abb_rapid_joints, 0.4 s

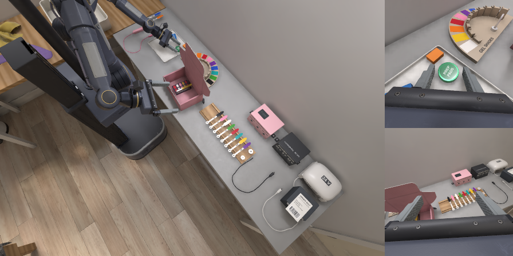R joints 99 -28 -16 127 67 77 67, 155 -491 429, 81 -37 -45, -43 -90 -3, 110. L joints 27 81 37 91 -7 -3 99, 567 -21 27, 42 -70 -57, -86 -52 1, 57. Torso joints 569. Base. Camera -30 -807 1063, 24 25 -94, 73 -68 0
T_ROB_R: MoveAbsJ [98.6,-28.2,-15.7,126.5,66.8,77.4,66.9], vmax, fine, tool0;
T_ROB_R: g_MoveTo 110.0;
T_ROB_L: MoveAbsJ [27.2,81.3,36.8,90.8,-7.3,-3.2,98.6], vmax, fine, tool0;
T_ROB_L: g_MoveTo 57.3;
Set_torso [569.4];
Set_base [0.0,0.0,0.0];

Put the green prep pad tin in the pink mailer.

T_ROB_L: MoveAbsJ [26.5,82.5,36.8,89.2,-7.4,-2.9,98.4], vmax, fine, tool0;
T_ROB_L: g_MoveTo 44.8;
